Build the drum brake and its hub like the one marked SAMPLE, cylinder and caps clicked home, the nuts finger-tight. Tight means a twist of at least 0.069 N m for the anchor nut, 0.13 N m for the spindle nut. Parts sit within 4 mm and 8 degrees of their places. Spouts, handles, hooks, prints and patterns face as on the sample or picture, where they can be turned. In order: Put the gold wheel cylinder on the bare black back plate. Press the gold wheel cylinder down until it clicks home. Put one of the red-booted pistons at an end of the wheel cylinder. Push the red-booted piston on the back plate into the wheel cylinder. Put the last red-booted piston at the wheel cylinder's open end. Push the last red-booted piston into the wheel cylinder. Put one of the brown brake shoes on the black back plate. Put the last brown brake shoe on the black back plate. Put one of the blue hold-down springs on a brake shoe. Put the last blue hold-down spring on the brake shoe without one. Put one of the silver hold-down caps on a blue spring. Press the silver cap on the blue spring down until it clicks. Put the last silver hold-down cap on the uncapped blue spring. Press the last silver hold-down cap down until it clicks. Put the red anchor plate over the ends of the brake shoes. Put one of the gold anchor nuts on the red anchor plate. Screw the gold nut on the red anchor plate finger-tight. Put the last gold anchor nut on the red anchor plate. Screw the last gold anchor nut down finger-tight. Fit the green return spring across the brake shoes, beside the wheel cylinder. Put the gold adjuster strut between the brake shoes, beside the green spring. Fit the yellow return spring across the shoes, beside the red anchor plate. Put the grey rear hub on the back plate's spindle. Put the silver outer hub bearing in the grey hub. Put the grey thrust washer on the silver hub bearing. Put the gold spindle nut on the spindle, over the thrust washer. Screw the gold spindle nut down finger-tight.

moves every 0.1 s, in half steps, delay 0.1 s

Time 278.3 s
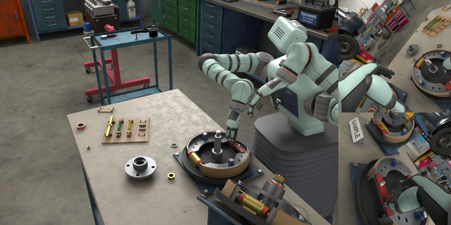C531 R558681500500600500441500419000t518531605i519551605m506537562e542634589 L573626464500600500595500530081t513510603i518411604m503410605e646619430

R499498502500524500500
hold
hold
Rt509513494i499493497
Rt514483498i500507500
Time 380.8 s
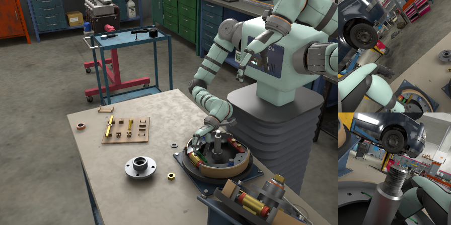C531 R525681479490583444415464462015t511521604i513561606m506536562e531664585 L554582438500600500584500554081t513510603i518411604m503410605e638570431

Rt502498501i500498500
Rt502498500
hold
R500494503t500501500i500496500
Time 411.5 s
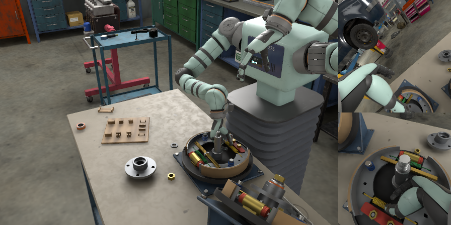C531 R553683492564572475425555464005t513526604i513552605m506536562e514648580 L554582438500600500584500554081t513510603i518411604m503410605e638570431

R500504500501498498500i499507502
Rt499500500
Ri499507501
R500500500t499494500i499512500
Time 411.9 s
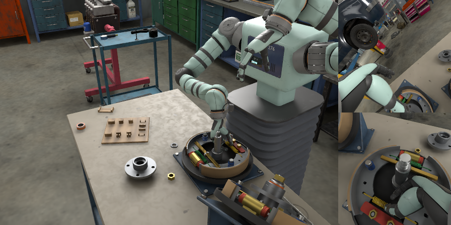C531 R553683492564572475425554463006t513526604i513553606m506536562e515648580 L554582439500600500584500554081t513510603i518411604m503410605e638570431

R500492503t499491500i500515500
R502486504i500516500
R506484505t500497500i500514500
R511486508
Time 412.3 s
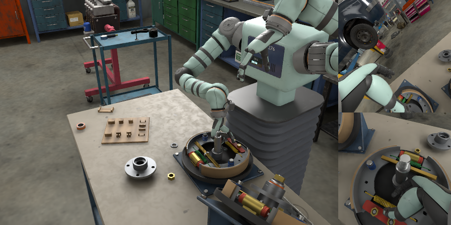C531 R554681492565572476425555463019t512518604i512562605m506536562e514647580 L555582438500600500584500554081t513510603i518411604m503410605e638570431

R514488511i500505500
R514492511t500501500i500498500
R510494507i500492500
Ri500491500
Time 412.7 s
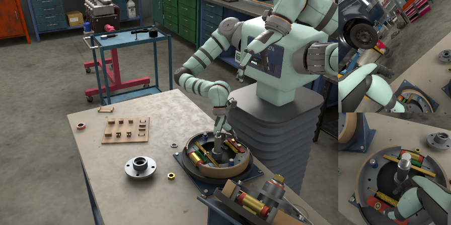C531 R556680494565572476425555463021t512518604i512567605m506536562e514647580 L554582438500600500584500554081t513510603i518411604m503410605e638570431

hold
R500498503
hold
hold
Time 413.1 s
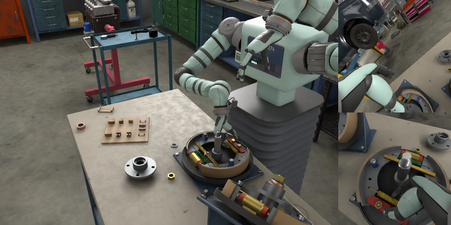C531 R557680494565572476425555463017t512519604i513560605m506536562e514647580 L554582438500600500584500554081t513510603i518411604m503410605e638570431

R503498502
R506498505
R508500503
R508500503
R506502505
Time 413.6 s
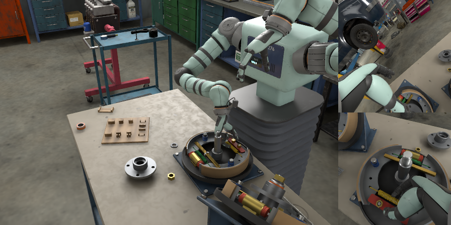C531 R557680494565572476425555463017t512519604i513560605m506536562e514647580 L554582438500600500584500554081t513510603i518411604m503410605e638570431

R508504506
R509506504
R509506504i500499500
hold
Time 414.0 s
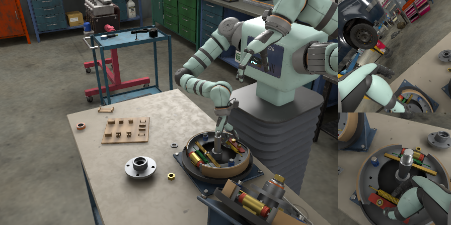C531 R558681494565572476425555463016t512519604i513560605m506536562e515648580 L554582438500600500584500554081t513510603i518411604m503410605e639570431

hold
R500502500
R491500496i499499500
R492498497
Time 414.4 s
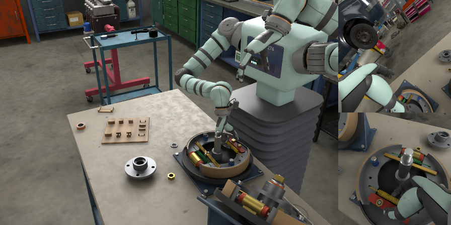C531 R558681494565572476425555463016t512519604i513559605m506536562e515648580 L554582438500600500584500554081t513510603i518411604m503410605e639570431

hold
Ri500501500
hold
R499496502
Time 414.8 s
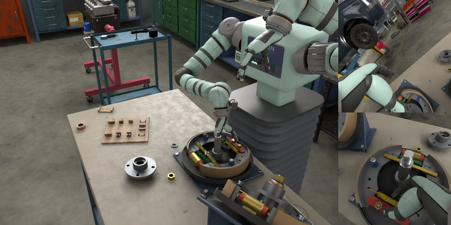C531 R557681493565572476425555463016t512519604i513559605m506536562e514647580 L555582438500600500584500554081t513510603i518411604m503410605e638570431

R500486503
R500472503
R500454503
R502438504
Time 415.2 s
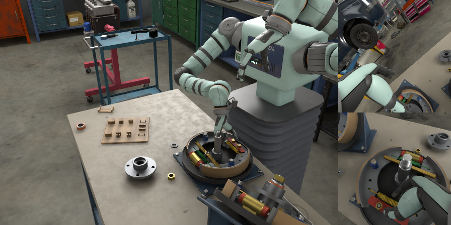C531 R556678493565572476425555463016t512519604i513560605m506536562e513646579 L554582438500600500584500554081t513510603i518411604m503410605e638570431

R500434503
R502440501
R502454501
R500468503
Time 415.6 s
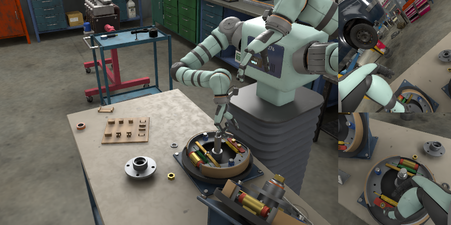C531 R556666493565572476425555463016t512519604i513560605m506536562e509638576 L554582438500600500584500554081t513510603i518411604m503410605e638570431

R502482504
hold
R500498503
hold
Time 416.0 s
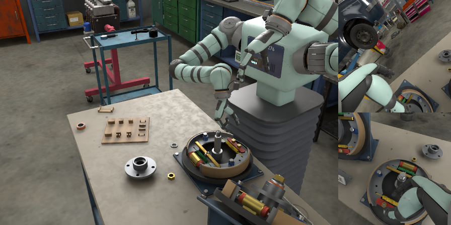C531 R557662493565572476425555463016t512519604i513560605m506536562e508635574 L554582438500600500584500554081t513510603i518411604m503410605e638570431

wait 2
Rt500499500i500502500m499500501
Rt500493501i501509501m499501510
Rt500483502i503518502m498511529
Rt500475500i506523500m499537540
Rt501478498i505519498m500548531
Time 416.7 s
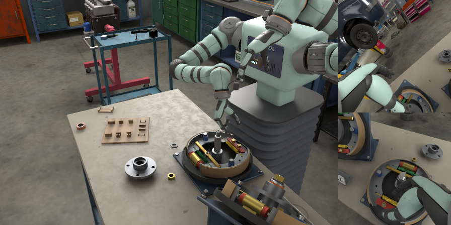C531 R557662493565572476425555463029t512512606i514570607m505537575e508635574 L554582438500600500584500554081t513510603i518411604m503410605e638570431

Ri504511497m502537514
Rm502522501
Rm501510499
Ri501503499
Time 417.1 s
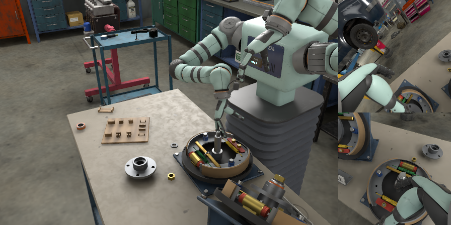C531 R557662493565572476425555463080t513491604i519586605m505584606e508635574 L554582438500600500584500554081t513510603i518411604m503410605e638570431

hold
R500494503t500506501i501498500m500498500
R499478502i500495501m500495500
R493460502500500503500i500496500e492476491
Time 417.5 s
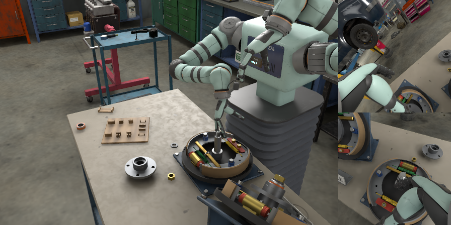C531 R557661493565572476425555463080t513491604i520587605m505589605e508635574 L554582438500600500584500554081t513510603i518411604m503410605e638570431

R474440498502498507500i500500499m500496500
R453428493503494512500t500509501i500502499m500497500
R430434487504490518500t499500500i500505498
R414444485504490521500t500502501e484448498
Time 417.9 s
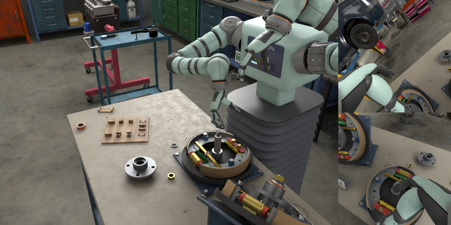C531 R551650492562576478423552463071t513498605i520580607m505584605e504625572 L554582438500600500584500554081t513510603i518411604m503410605e638570431

R405454484506490522500t500496500i501505498e490460497
R402464484506488525500e492468497
R400472483505488526500
R400476483504488525500
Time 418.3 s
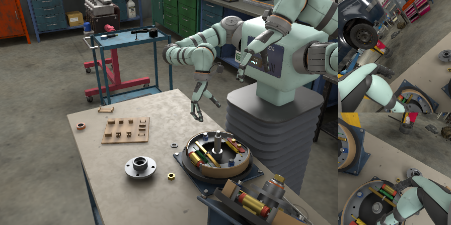C531 R530641488550586487419541458072t513497605i520581607m505583605e501615571 L554582438500600500584500554081t513510603i518411604m503410605e638570431

R399478482502488527500
R398482483504488528500
R398486483504488528500
R399488482502490527500
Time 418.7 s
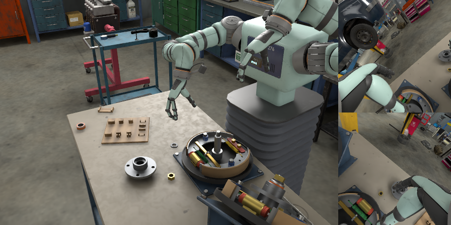C531 R507636484533594494417527451073t513496605i520581607m505583605e501610570 L554582438500600500584500554081t513510603i518411604m503410605e639570431

R399490482501490528500
R399492485501488528500
R404494485501488528500
R414496485501490526500
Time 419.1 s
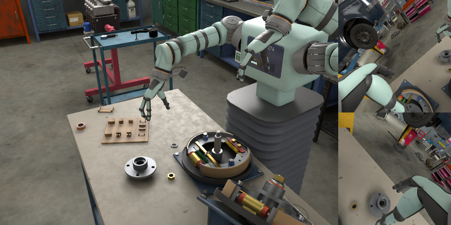C531 R483635480515599499418512444073t513496605i520581607m505583605e503608566 L554582438500600500584500554081t513510603i518411604m503410605e639570431

R433496490500492520500
R458498493499494514500
R481498498
hold
